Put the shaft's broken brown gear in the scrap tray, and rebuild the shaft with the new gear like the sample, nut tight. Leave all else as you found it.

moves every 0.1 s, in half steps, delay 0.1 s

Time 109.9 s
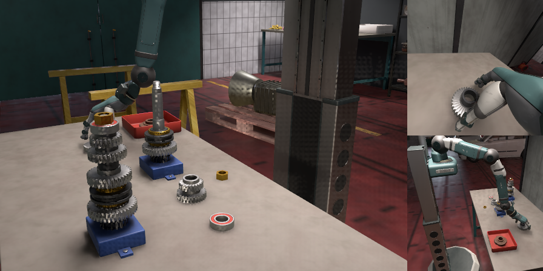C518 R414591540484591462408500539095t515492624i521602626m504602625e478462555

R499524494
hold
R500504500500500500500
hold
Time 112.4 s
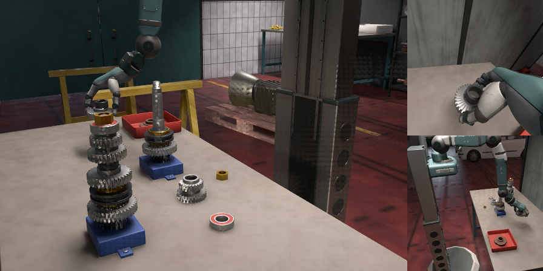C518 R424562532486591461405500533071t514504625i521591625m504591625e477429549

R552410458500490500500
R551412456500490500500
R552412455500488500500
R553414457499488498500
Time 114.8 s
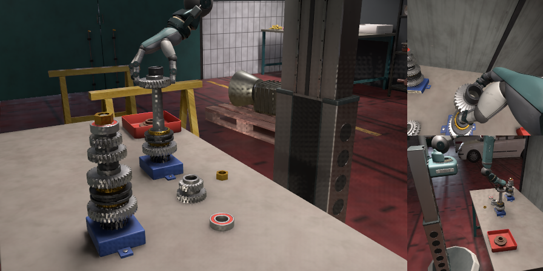C518 R467541498502591458400500496071t517504625i520590625m504590625e493407523

R500564500
R497566499
R498564501500500500500
R498554501
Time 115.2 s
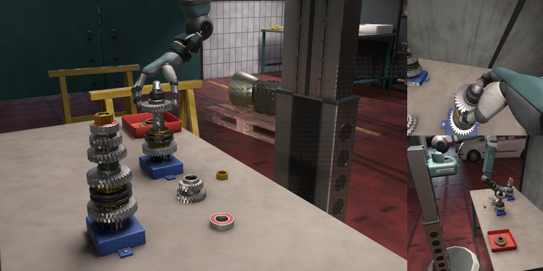C518 R467557498502591458400500496071t515504624i520590625m504590625e489422520

R498542501
R498532501
R497526499
R497512499
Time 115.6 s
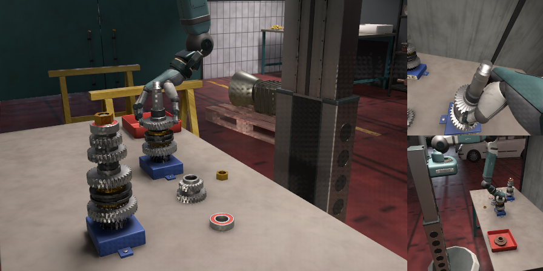C518 R467566498502591458400500496071t515503624i520589625m503589625e488431520

hold
hold
R498504497t501523499i500486500m501494500
Rt499500500i500500501m500500501
R498502497t500498500i500502500m500502500
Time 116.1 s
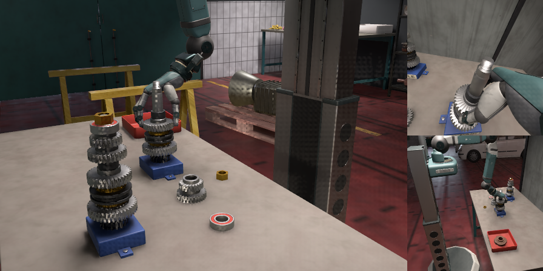C518 R467566498501591458400500496072t515502624i520589625m504589625e488432520

Rt500497500i500504500m500504500
Rt501491500i500511500m500510500
R501500502t501489499i500511500m500511500
Rt501492499i501506499
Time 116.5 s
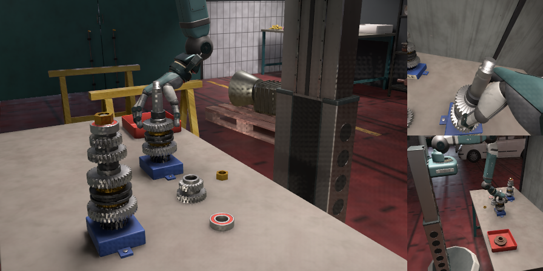C518 R467566497501591458400500496089t515494624i520599626m503597625e488432520

Rt500499500
Rt500502501i501501500
hold
R500498512500502500500m501500500
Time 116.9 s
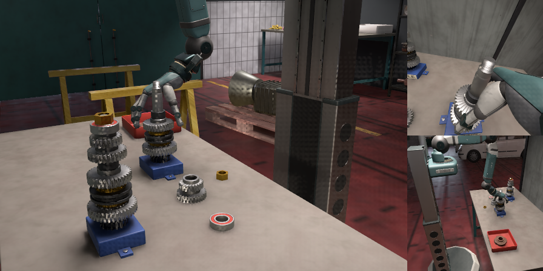C518 R467566497502591458400500496096t515490624i521603625m503602625e488432520

R501494532500506500500
R501488553500512500500
R505484567500514500500
R523482563502510499500t500506500i500497500m500495500
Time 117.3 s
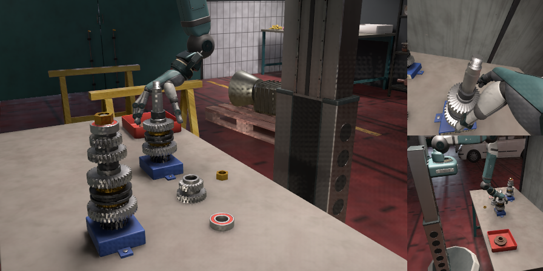C518 R467564506499591458400500502096t515491624i521602625m504602625e485430526

R553482546504500500500
R570482528509490499500t500505500i500496500m500495500
R571484514512484500500t500504500
R559488505510482501500t500516501i500490501m500494500
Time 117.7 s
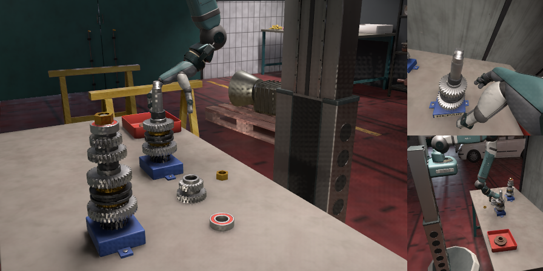C518 R479560515500593463400500500085t515497624i521598626m504597625e485428526

R544492500507484500500t500499500i500499500m500499500
R543494493507484500500m500501500
R553492487509478499500t500492499
R558494477510472501500
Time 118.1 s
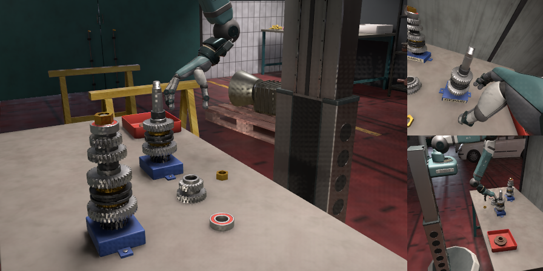C518 R490558515504595469401499487082t515499625i521596626m504596625e488427521

R556498465511468503500
R545502455511466503500
R529506443511466503500
R516512433509466504500
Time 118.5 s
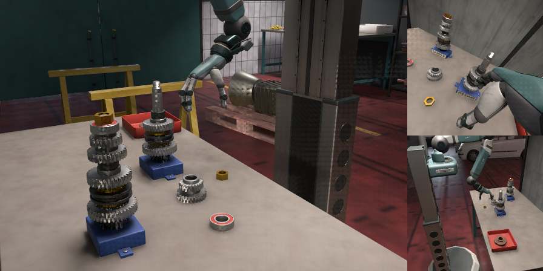C518 R500558507508597478407500463084t515498624i521596626m504596625e496426510

R503516424510466506500
R490520417511466507500
R479522414511468507500
R473524411512468509500
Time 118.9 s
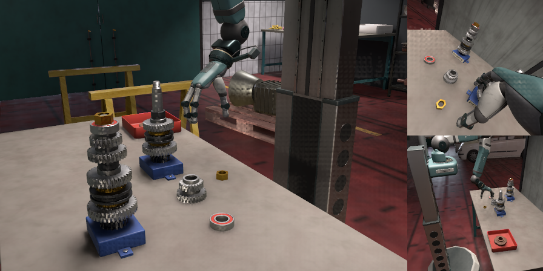C518 R500562491508599489420500441084t515497624i521596626m504596625e503425502

R470526411512468512500
R471526412511470510500
R474526420508476509500
R475528431504484507500
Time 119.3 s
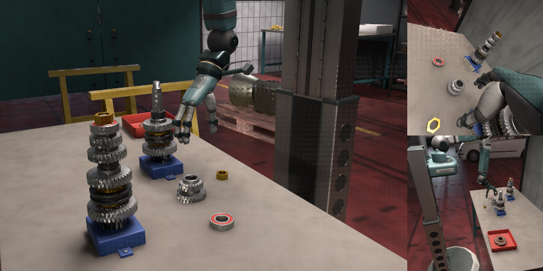C518 R493568472502600499435500424084t515498624i521596626m504596625e508428497

R478532439501492502500
R483534452500496500500
R489536469
R495528484
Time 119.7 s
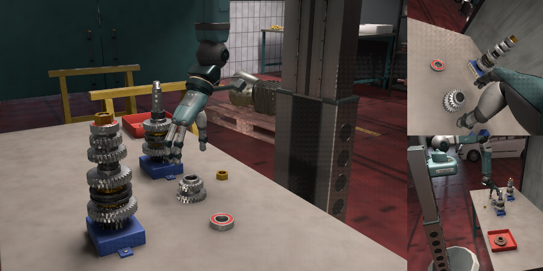C518 R488576460500600501441501420084t515498624i521596626m504596625e510437495

R499512494498500501500
hold
hold
hold
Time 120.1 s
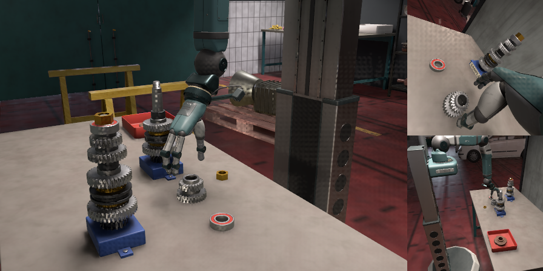C518 R488578459500600500441500420084t515498624i521596626m504596625e510439495

hold
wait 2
R503518498
R507536496500498500500
R509546495
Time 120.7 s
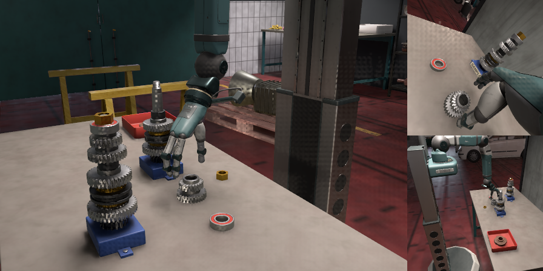C518 R489582459500600500441500419084t515498624i521596626m504596625e510442495

R509548495500498500500
R505544497
R503538498
R502532499
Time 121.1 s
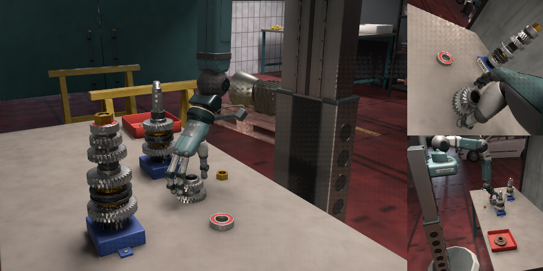C518 R490592458500600500442500419084t515498624i521596626m504596625e511452495

R500526500
R500516500
hold
hold
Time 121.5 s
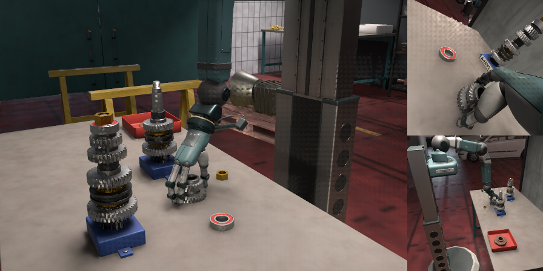C518 R490596458500600500442500419084t515498624i521596626m504596625e512456495

Rt500507500i500495499m500494500
Rt500513500i500489499m500488500
Rt500513500i500489500m500488500
Rt500512500i500487500m500488500
Rt500501500i500496500m500496500
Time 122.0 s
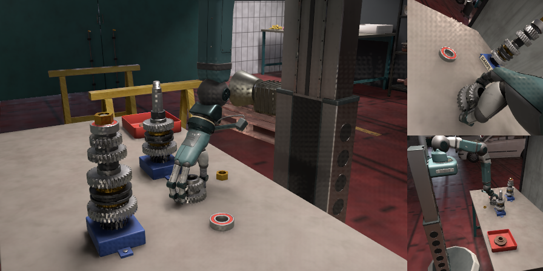C518 R490596458500600500442500419064t515507624i521586625m504586625e512456495

Rt501516500i500491500m500496500
Rt502532495i499482498m500492498
Rt503544490i499474496m500488497
Rt503542490m500487497
Rt503542489i499472495m500485497
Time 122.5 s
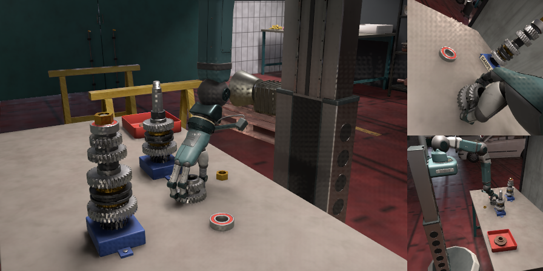C518 R490596458500600500442500419060t515510625i521585625m504585625e512456495

hold
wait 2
R500486500
R500472500
R497452499
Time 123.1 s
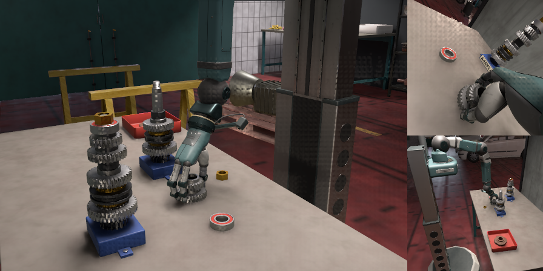C518 R490594458500600500442500419060t515510624i521585625m503585625e512454495

R497438502
R495414508
R492398514500502500500
R487392522500506500500
